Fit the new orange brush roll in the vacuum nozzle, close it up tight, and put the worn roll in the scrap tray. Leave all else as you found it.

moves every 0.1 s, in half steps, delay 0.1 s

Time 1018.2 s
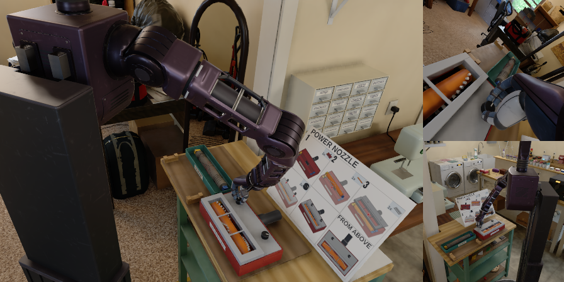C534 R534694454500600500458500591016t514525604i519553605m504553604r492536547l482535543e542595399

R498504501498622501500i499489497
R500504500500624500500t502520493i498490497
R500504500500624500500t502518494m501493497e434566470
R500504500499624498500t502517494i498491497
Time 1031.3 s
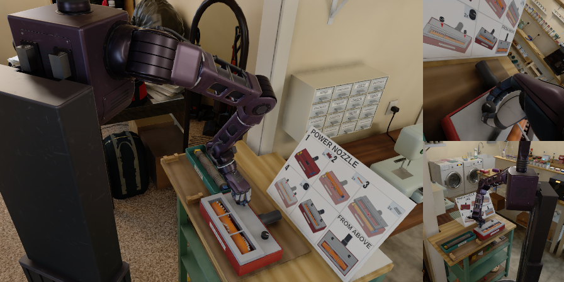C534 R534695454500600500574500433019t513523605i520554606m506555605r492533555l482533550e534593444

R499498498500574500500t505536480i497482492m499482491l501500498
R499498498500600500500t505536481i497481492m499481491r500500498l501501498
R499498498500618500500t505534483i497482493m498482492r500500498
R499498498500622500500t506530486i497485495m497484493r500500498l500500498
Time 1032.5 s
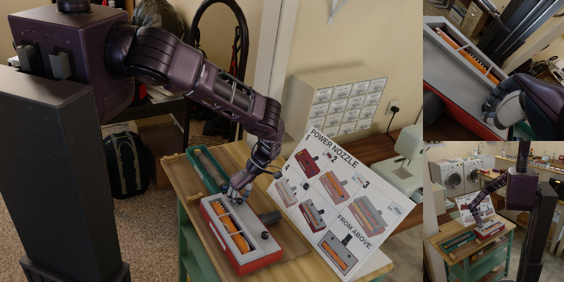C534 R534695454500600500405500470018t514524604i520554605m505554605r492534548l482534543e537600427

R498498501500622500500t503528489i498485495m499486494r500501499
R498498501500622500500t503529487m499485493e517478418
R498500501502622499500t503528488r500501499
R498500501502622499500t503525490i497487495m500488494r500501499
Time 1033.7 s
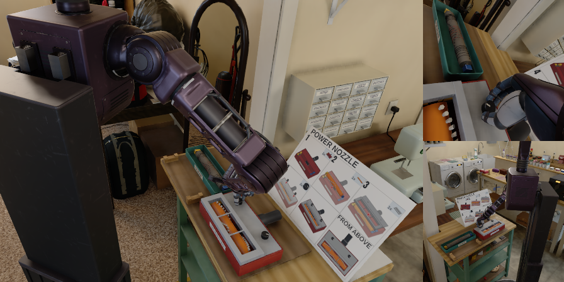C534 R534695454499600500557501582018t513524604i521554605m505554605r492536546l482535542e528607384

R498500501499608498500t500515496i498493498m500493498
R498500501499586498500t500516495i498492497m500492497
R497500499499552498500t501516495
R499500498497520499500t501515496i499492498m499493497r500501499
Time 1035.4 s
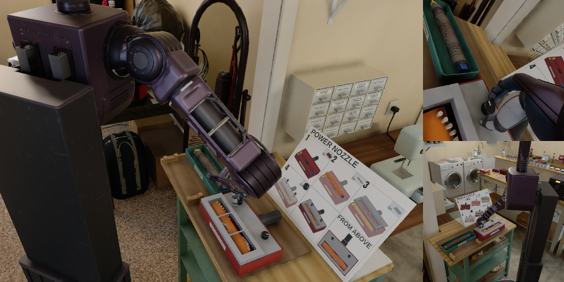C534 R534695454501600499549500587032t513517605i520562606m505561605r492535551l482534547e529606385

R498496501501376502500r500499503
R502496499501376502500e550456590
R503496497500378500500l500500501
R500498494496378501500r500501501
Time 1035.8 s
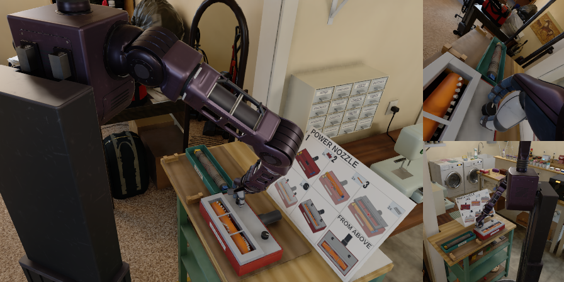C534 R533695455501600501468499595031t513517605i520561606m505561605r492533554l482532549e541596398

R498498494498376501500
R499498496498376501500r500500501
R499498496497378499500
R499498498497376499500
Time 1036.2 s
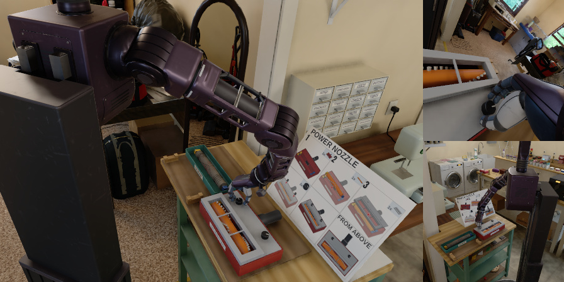C534 R533696454500600502409499542031t513517605i520561606m505561605r492534555l482532550e541597413

R499498498497378499500
R497498499497378499500
R497498499497376499500
R499498498497378499500
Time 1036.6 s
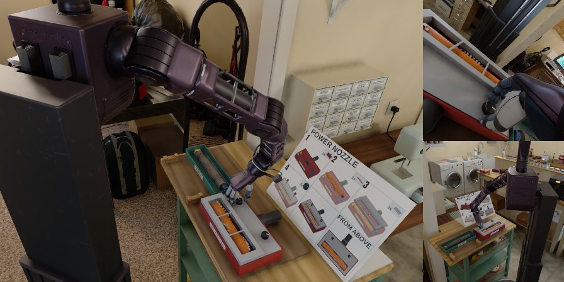C534 R533696454500600501408500462031t513517605i520561606m505561605r492534556l482532550e537599429

R499498496497376499500e484488558
R499496496497378499500
R499496498497376499500
R499498498497376499500
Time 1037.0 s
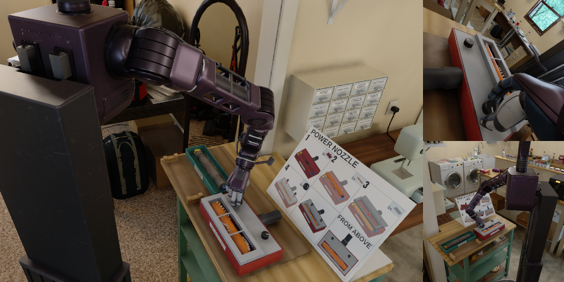C534 R533696454500600501464501407031t513517605i520561606m505561605r492534556l482532550e534598440

R499498498499376498500
R499498498499380498500
R499498496500396500500
R497498497500414500500e506496493
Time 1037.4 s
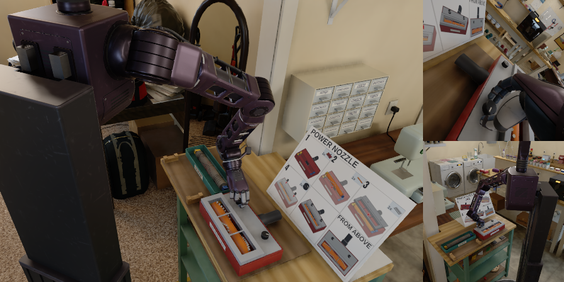C534 R534695454500600500545500411031t513517605i520561606m505561605r492534556l482532550e533594445

R497498499500448500500
hold
hold
hold
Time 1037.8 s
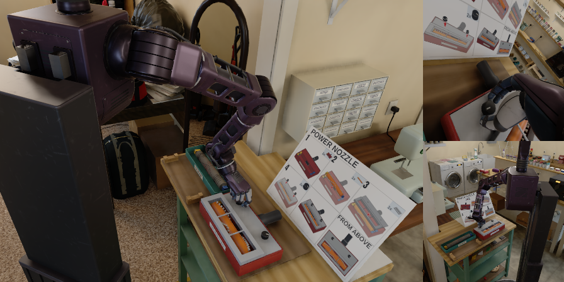C534 R534695454499600500577501436031t513517605i520561606m505561605r492534556l482532550e534593444

hold
Rt500506500i500493500m500495500
R498498501499502498500
Rt500506500i500493500m500495500
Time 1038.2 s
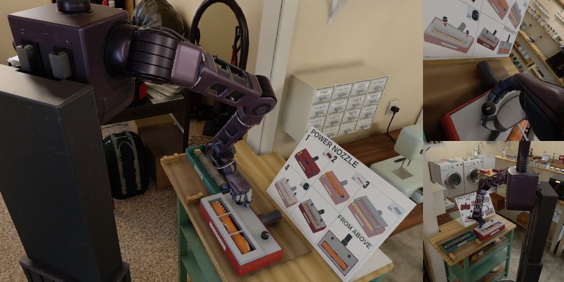C534 R534695454499600500577500436029t513518605i520560606m505560605r492534556l482532550e534593444

R498500501500504500500t500501500i500498500m500499500
R497500499500506500500t501513496i499493498m500495498r500500499l500500499
R497500499500510500500t502523492i498488496m500491496r500500497l501500498
R497498499500524500500t502517495i499492497m500494498
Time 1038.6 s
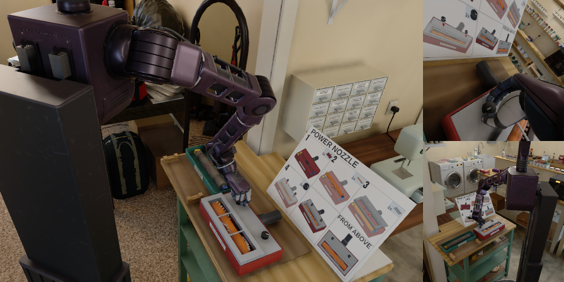C534 R534695454500600500575500434019t513523605i520554606m505555605r492534556l482532550e534594444

R499498498500542500500t502517494i498491497m500494498l501500498
R499498498500572500500t503519493i498490496m499493497r500500498l501500498
R499498498500600500500t503520493r500500498
R497498499500616500500i499489496m500492497r500500498l500500498
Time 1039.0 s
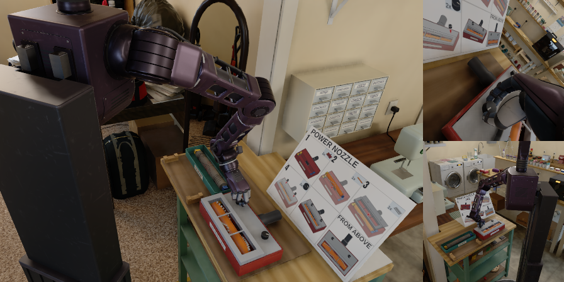C534 R534695454500600500554500416017t512524604i520553605m505554604r492533553l483533547e534595444

R497498499500622500500t503523491i498488496m500491496r500500498l500500498
R497498499500622500500t504526489i498487495m500490495r500500498
R497498499500620500500r500500498l500501498
R497498499500620500500t504524490m500490496
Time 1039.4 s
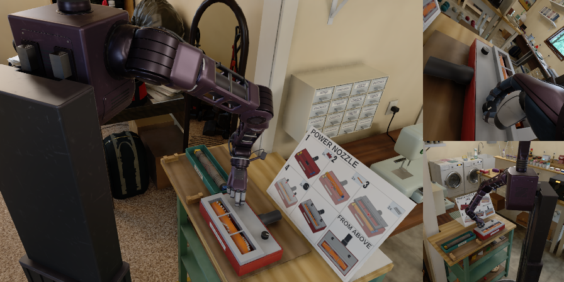C534 R534695454500600500476500403016t512525604i520553605m505554604r492533550l483533545e533598440

R497498499500620500500r499501498
R497498499502620499500t504522491l500501499
R496498500502620499500i498488496m499491496
R496498500500620500500t503521492r500501499
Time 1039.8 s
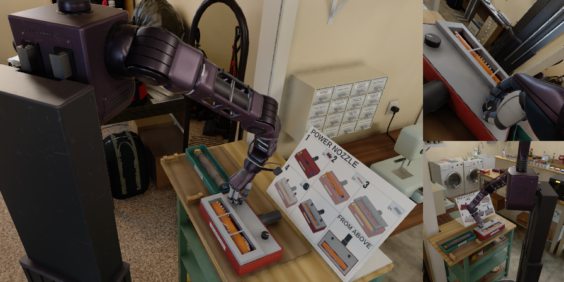C534 R534696454500600500413500451016t512525604i521553605m505555604r492534548l482534544e536601431

R496498500500622500500t503520493l500501499
R496498501500622500500i497489496m500492497r500501499
R496498501502622499500
R498498501502620499500
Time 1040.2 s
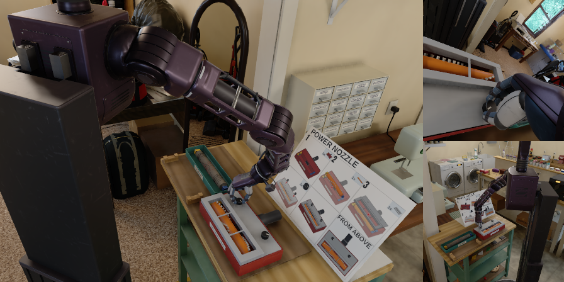C534 R534696454500600499405500532016t513525604i521553605m505554604r492535547l482535543e540598415

R498498501502620499500t502517494i498490497m500494498r500501500
R497498503502620499500t502520493i498488496m500492497
R497498503502622499500t502521492
R497500503500620500500t502522491
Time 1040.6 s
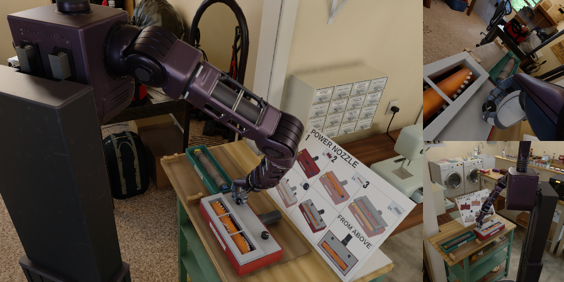C534 R533696454500600500459500591017t513525604i520553605m505554604r492536547l482535542e541596399

R499500503500620500500
R501498502499620498500t503522492
R501498502499622498500
R501500502499620498500e427570490
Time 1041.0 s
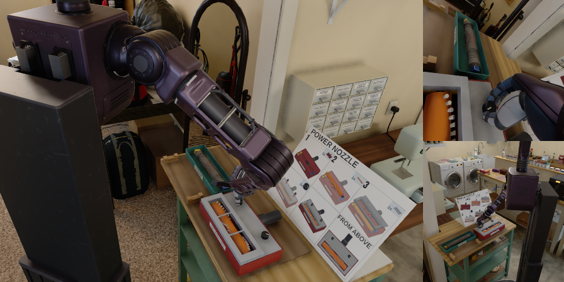C534 R533696454499600500539501592017t512525604i520553605m505554604r492536547l482535542e532604386

R500498500501618497500
R500498500499606498500t502517495i499490497m500494498
R500498500499586498500t502518494e443552531
R499498498497552499500t501512496i499493497m500496498
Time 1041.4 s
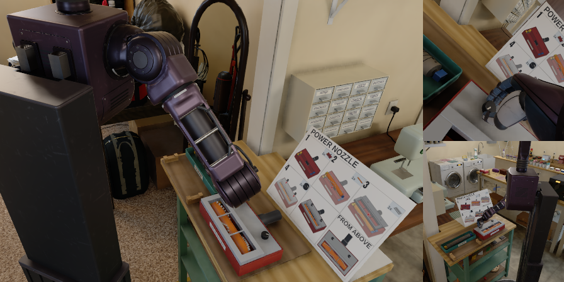C534 R533696454499600501593501537017t513524604i520553605m505554604r492536547l482535542e517618386

R499500498499522498500i498493498m500497499
Rt501511497
R499498498t501518494i498490497m500494498
Rt503527488i498486494m499489495l500500501
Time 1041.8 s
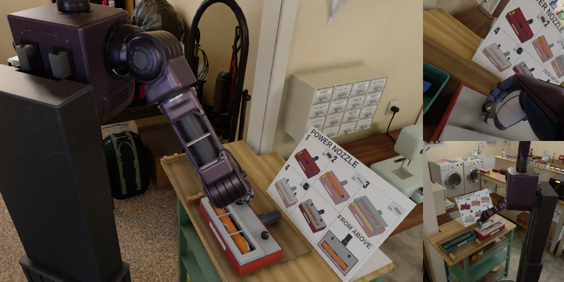C534 R533696454500600501599500514018t513524604i520553605m505554604r492536547l482535542e513622389

R499498498497496499500t501514496i499493498m500495498
R500498500499492498500t500499500i500501500m500501500l500500499
R500498500500478500500t500497500i500503500m500503500l500500499
R499498498500460500500t500496500i500505500m500505500
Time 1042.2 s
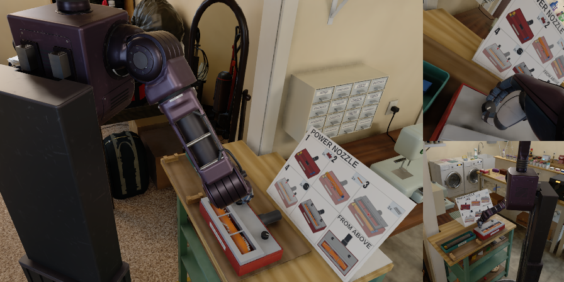C534 R533696454500600500599500515018t513523604i520554605m505554604r492536547l482535543e513621389

R500500500500432500500t499496500i500505500m500505500
R498500501500404500500m500503500
R499500503500384500500i500503500m500501501r500500501l501499502e578426486
R496500501500378500500m500501501r500499503l501498504
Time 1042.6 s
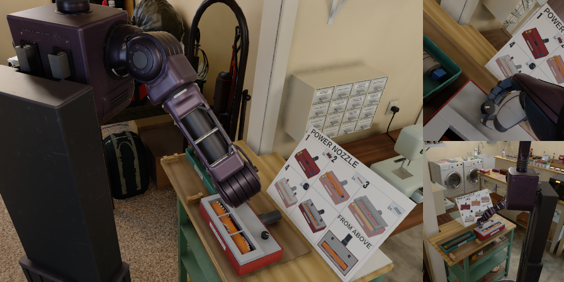C534 R534696454500600500585500553028t513519604i520559605m505559604r492536547l481535542e520615385

R496500501501378502500r500498506l500499503
R496500501499378503500m500501500l500499505
R496498501501376502500r500500503
R500496500500376500500r500500502
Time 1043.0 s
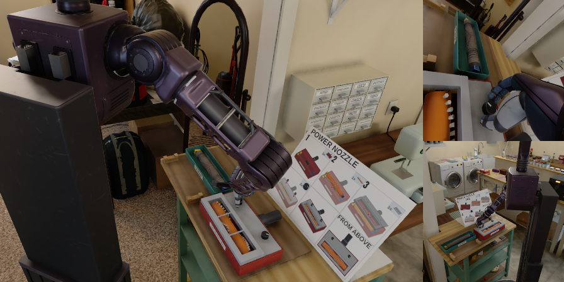C534 R533696454500600500519500598030t513518604i520561605m505560605r492534552l482533546e534602388

R502496499500378500500r500500502e538468586
R503496497498378501500l500500501
R498500494496376501500
R499498498498378501500r500500501
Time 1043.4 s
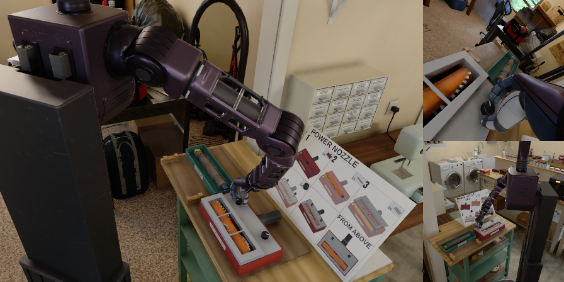C534 R534696454501600501441499581030t513518604i520561605m505561605r492534554l482533549e542595404

R498498501498376501500l501500501
R498498501497376499500
R498500501497378499500
R497498499497378499500
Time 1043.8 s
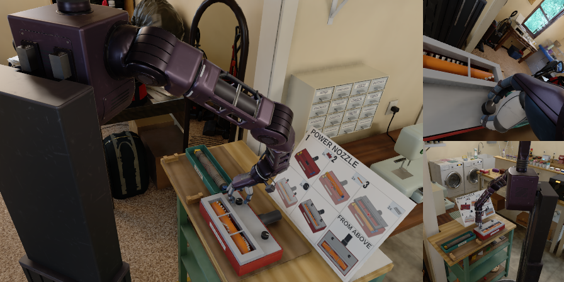C534 R534696454500600501401500512030t513518604i520561605m505561605r492534555l482533550e540598420

R497498499497380499500
R498498501497378499500
R498498501497376499500
R498498501499378498500
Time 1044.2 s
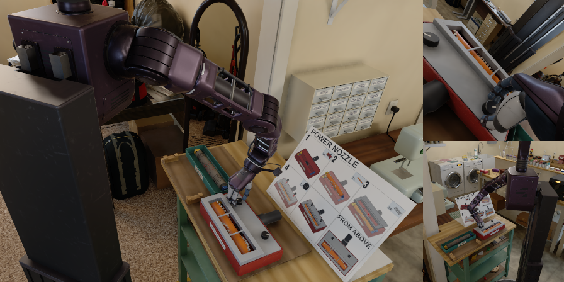C534 R534696454500600501423500436030t513518604i520561605m505560605r492534555l482533550e535600434

R497498499500376500500e493480542
R497498499500378500500
R498498501499378498500
R498498501499378498500
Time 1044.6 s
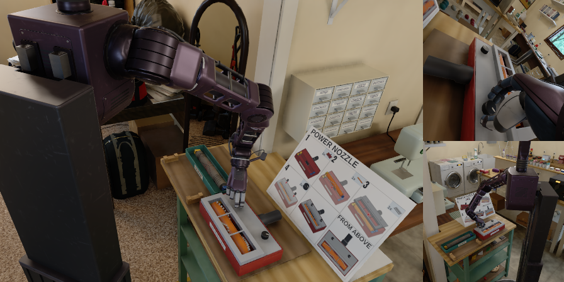C534 R534696454499600501495501400030t513518604i520561605m505561605r492534555l482533550e533597442

R498498501499388498500
R497498499500404500500
R497500499500430500500e505500491
R497500499500464500500
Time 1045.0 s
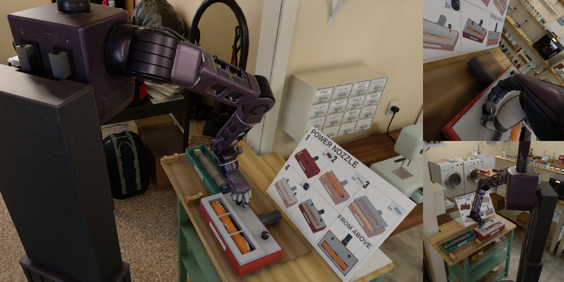C534 R534696454500600500566500425030t513518604i520561605m505561605r492534555l482533550e534593445

hold
R498498501
hold
hold
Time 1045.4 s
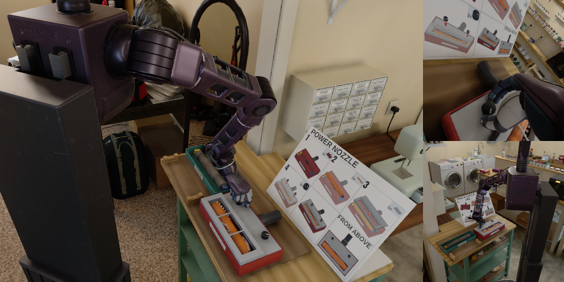C534 R534696454499600500577500436030t513518604i520561605m505561605r492534555l482533550e534594444

hold
Rt500504500i499495500m500496500
R497498499500502500500
Rt500504500i500495500m500496500
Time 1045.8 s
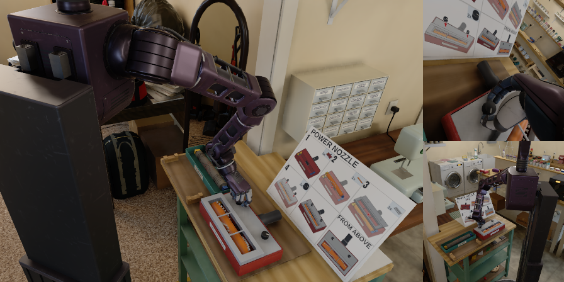C534 R534696454500600500577500436027t513520604i520559605m505559605r492534555l482533550e534594444

R498498501499504498500t500504500i500496500m500496500
R498500501499506498500t500504500m500496500
R498500501500512500500t501508498i499496499m500497499
R497500499500524500500t503528489i498487495m499488494r500500498l500500498
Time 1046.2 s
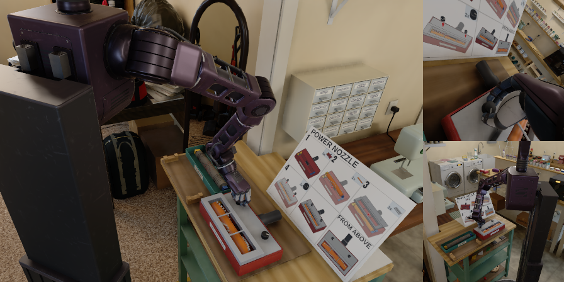C534 R534695454500600500575500433020t513523605i520555605m505555605r492534555l482533550e534594444

R499500498500540500500t506541476i497478490m499480489
R499498498500570500500r500500497
R499498498500596500500t506540477i496478491m500480490l501500498
R499498496500612500500t505537479i496480492m501481491r500500498
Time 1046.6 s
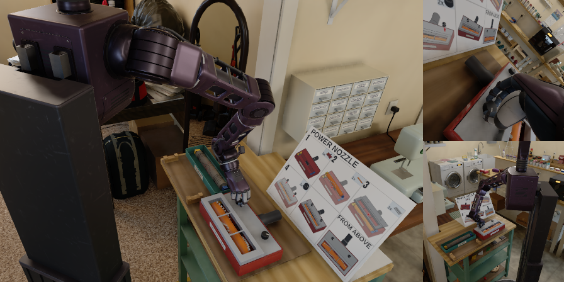C534 R534696454500600500547500412014t513526604i522552604m503554604r492534553l482533548e534595443

R497498497500616500500t505532483i495485494m501484493r500500498l501500498
R497498497500618500500t505526488i492494497m500486494r500500498l500500498
R497498497500616500500t505519493i493497499m499490496r500500498l500500498
R495498498500616500500t504512496i495497499m501493497r500500498l500500498
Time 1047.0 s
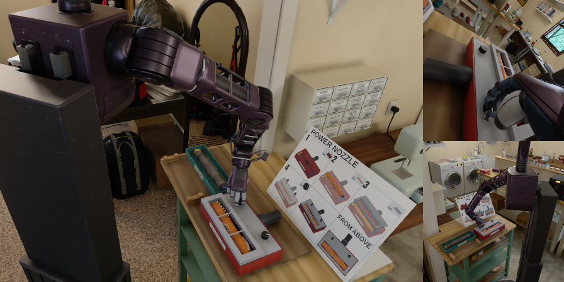C534 R534696454500600500471500404014t512526604i522551605m504555605r492534551l483533546e533598440

R493498498500616500500t503508498i497496499m501495498r500500498
R494498500502614499500t501506499i498497499m501496499r500501498l500501499
R496498500502616499500t500506499
R498498501502616499500t500510497i498495498m500496498
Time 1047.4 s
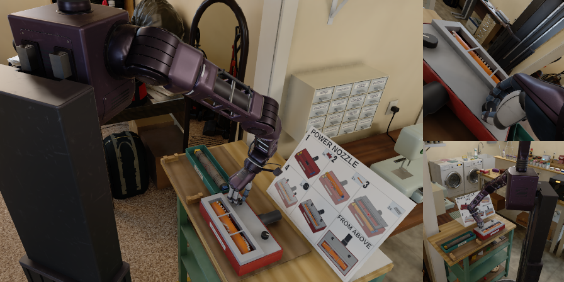C534 R534695454500600500411500454018t514524604i520553605m505554605r492534548l482534544e535601432

R498500501500614500500t500511497r499501499l500501499
R498500501500614500500t501515496i498493498m500494498
R498498501502614499500t501521493i498489497m500491497
R498498501502616499500t502522491i498488496m500490496
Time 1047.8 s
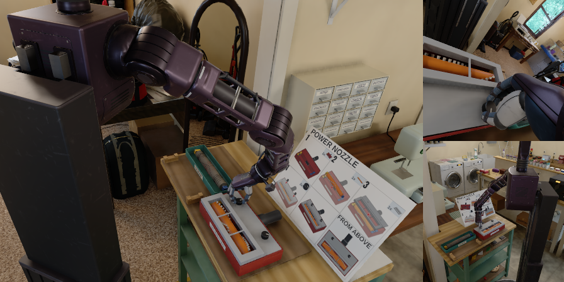C534 R533696454500600499405500531017t514524604i520554605m505554605r491535547l482535543e539599417

R499498503503616501500t502523491r500501499
R499498503503616501500m499489496
R499498503502614499500t502525490i498488495m499489495
R499498503499614498500
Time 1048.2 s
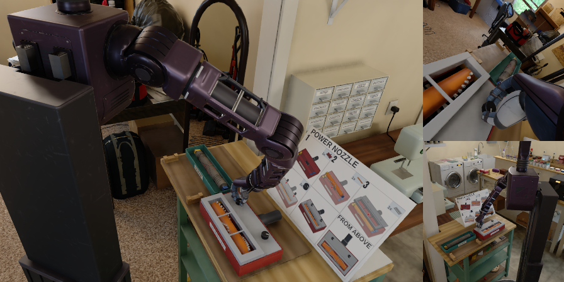C534 R533696454499600500455499589016t514524604i519553605m505554605r491536547l482535543e541596401

R499498503499612498500t501522492i499489496m500491496
R501498502500606500500t501520493i499491497m500492497
R502498499500598500500t502519493
R502498499499584498500t503518494i498492498m500492497
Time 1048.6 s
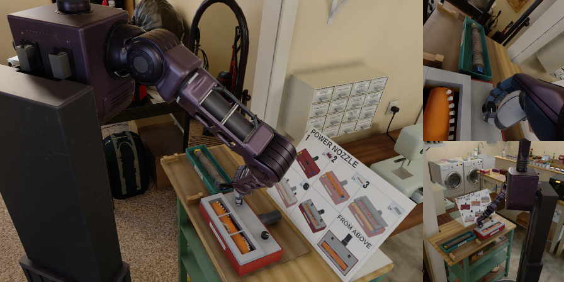C534 R533696454499600500528500596016t511524604i520553605m505554605r491536547l482535543e535601388

R502498499499572498500t503516495i498493498
R502498499501558497500t504515496
R502498499499544498500t504514496m499492497
R502498499499526498500t505513496i499494498m499493497
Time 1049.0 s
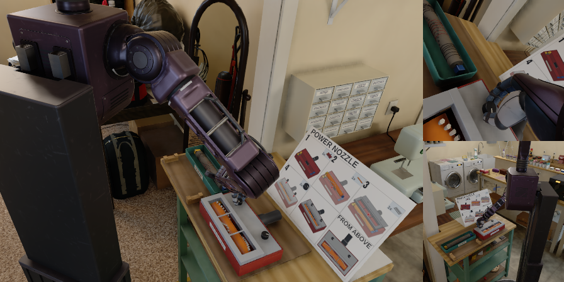C534 R533695454499600500568500573017t511524604i520553605m506555605r491536547l482535543e527608384

Rt505512496
Ri499495498
R501498497499500498500t506514496i498494498
Rt506520493i498491497m500490496
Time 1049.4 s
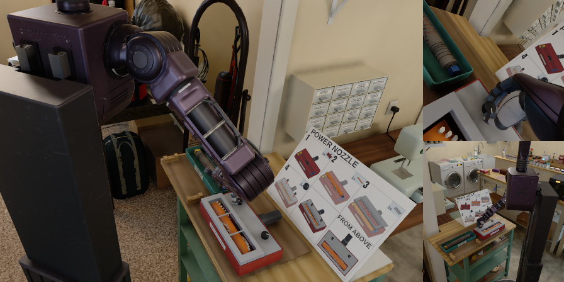C534 R533696454499600500574500568017t511524604i521553605m505555605r491536547l482535543e524611384

Rt506525490i497487495m500488495
Rt503513496i499493498m500494498
R498498501t499499500i500499500m499500500
Rt499497500i500502500m499503500
Rt500495500i500504500m500505500
Rt500490500i500511500m500511500r500500501l500500501
Rt501488500i499515499m500512500r500497503l501498502
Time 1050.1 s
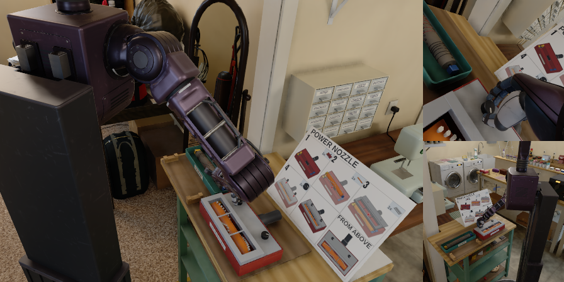C534 R534695454500600500574500567022t511522604i521556605m505556605r491536547l482535543e524611384

R499482503500494500500t501491500i499510500m500509500r500498505l500498504
R500448500500486500500r500499503l500499503e539456489
R503440492500462500500r500500502l500500502e559428485
R507462480500424500500r500501503l500501503
